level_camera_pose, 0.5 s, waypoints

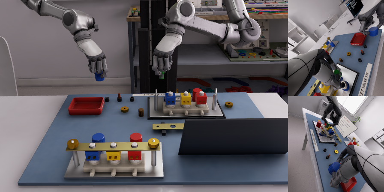R -189 413 926, 0 100 0, 65 0 -76, 15, tips 16 30 122, 18 73 124, 7 48 68, -11 47 60. L 59 384 868, 0 100 -1, 56 1 83, 6, tips 17 -34 122, 18 -65 124, 7 -48 70, -11 -46 62. Base. Camera 518, -1 48 88, 100 2 0
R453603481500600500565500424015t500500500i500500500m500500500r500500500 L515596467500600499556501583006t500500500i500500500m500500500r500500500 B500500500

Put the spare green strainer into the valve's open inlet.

R453603481500600500565500424000t504527489i505472485 L522609466500600500558500582000t500495499i501504498
